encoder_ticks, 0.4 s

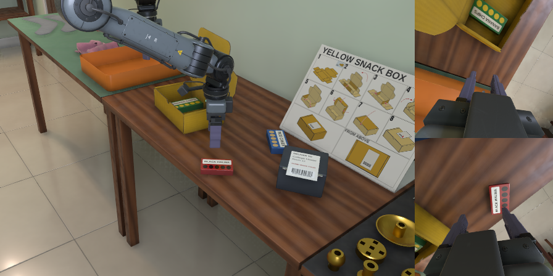R joints -34 3 5 100 -13 -65 37, 193 -282 84, 1 0 -100, -47 -88 0, 80. L joints -7 45 -41 111 -55 -50 35, 211 193 161, 0 -15 -99, -94 -33 6, 36. Torso joints 683. Base. Camera -335 -1101 666, 45 73 -52, 86 -51 4
1658,2086,2105,3186,1904,1312,2475,80,1967,2557,1579,3311,1423,1476,2444,36,683,0,0,2048

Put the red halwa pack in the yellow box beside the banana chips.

1684,2070,2205,3112,1836,1354,2468,80,1967,2558,1579,3311,1423,1476,2444,36,683,0,0,2048
